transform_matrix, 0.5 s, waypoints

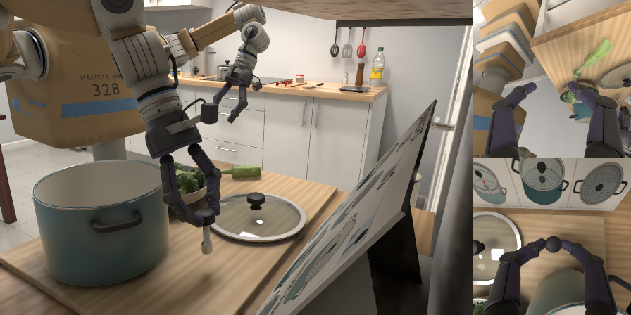R 603 -295 109, 47 0 -88, 0 -100 0, 21, tips 0 -17 146, 0 21 146. L 353 118 149, -14 -47 -87, 96 -29 0, 52, tips 0 35 146, 0 -34 147. Base. Camera 870 -644 341, -50 80 -32, 85 53 2
right matrix: 0.881 -0.001 0.472 0.603 -0.001 -1.000 0.000 -0.295 0.472 0.000 -0.881 0.109; gripper: 0.021; thumb: 0.000 -0.017 0.146; index: 0.000 0.021 0.146
left matrix: 0.254 0.957 -0.139 0.353 0.834 -0.290 -0.470 0.118 -0.490 0.003 -0.872 0.149; gripper: 0.052; thumb: 0.000 0.035 0.146; index: 0.000 -0.034 0.147
base: 0.000 0.000 0.000

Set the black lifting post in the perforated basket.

right matrix: 0.883 -0.001 0.469 0.459 -0.001 -1.000 0.000 -0.195 0.469 -0.001 -0.883 0.182; gripper: 0.006; thumb: 0.000 -0.001 0.139; index: 0.000 -0.003 0.137
left matrix: 0.254 0.957 -0.139 0.353 0.834 -0.290 -0.470 0.118 -0.490 0.004 -0.872 0.149; gripper: 0.053; index: 0.000 -0.035 0.147
